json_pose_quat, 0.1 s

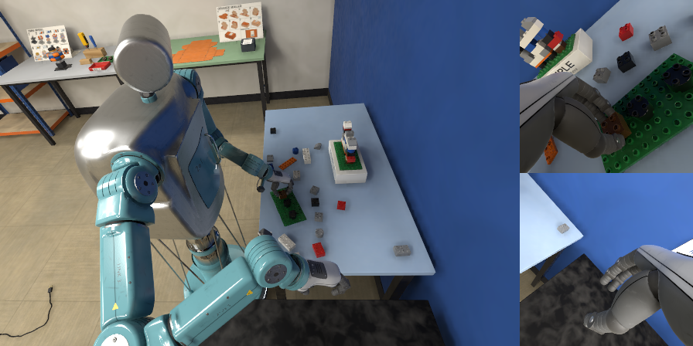R 454 -360 289, 0 0 -100, 99 15 0, 48, tips 15 15 125, 21 78 125, 4 78 125. L 357 145 39, 0 1 -100, -94 -35 0, 26, tips 15 -24 124, 21 -65 125, 4 -66 125. Base. Camera 402 -613 926, -12 70 -70, 99 6 -11
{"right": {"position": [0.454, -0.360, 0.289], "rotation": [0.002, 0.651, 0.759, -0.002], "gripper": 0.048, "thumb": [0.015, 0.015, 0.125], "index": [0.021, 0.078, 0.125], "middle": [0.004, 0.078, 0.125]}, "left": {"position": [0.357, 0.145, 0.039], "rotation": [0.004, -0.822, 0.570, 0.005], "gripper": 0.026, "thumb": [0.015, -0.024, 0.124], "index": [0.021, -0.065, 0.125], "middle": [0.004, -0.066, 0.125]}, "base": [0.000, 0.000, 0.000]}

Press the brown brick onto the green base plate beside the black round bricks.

{"right": {"index": [0.021, 0.078, 0.126], "middle": [0.004, 0.079, 0.125]}, "left": {"position": [0.358, 0.146, 0.036], "rotation": [0.006, -0.824, 0.567, 0.008], "gripper": 0.011, "thumb": [0.017, -0.047, 0.118], "index": [0.020, -0.049, 0.120], "middle": [0.004, -0.059, 0.122]}}
